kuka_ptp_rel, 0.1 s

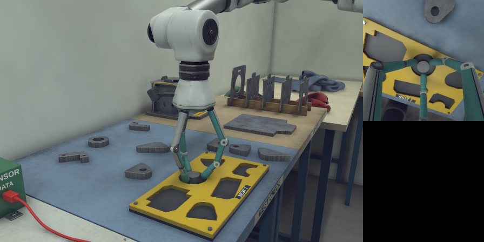R joints 105 29 -115 111 -86 69 -2, 414 -36 884, 0 0 -100, -17 -99 0, 36, tips 0 -24 199, 21 12 199, -21 12 200. Torso joints 350. Base. Camera 153 537 1185, 43 -86 -28, -89 -45 0

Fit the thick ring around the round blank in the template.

PTP_REL {A1 0.43, A2 0.01, A3 0.32, A4 0.08, A5 0.51, A6 0.38, A7 -0.05}
GRIP(44.0)
SET_thumb({thumb_x 0.0, thumb_y -6.0, thumb_z 0.0})
SET_index({index_x 5.1, index_y 3.0, index_z -0.1})
SET_middle({middle_x -4.6, middle_y 2.6, middle_z 0.8})
